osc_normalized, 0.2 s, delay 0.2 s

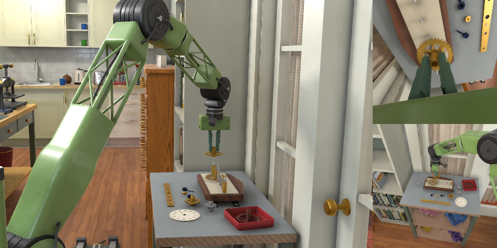R 860 115 159, 0 0 -100, -76 64 0, 16. Base. Camera -353 -889 526, 72 68 -16, 69 -72 1

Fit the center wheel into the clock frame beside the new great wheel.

[0.002, -0.007, -0.021, 0.000, 0.000, 0.000, 0.83, 0.000, 0.000, 0.000]
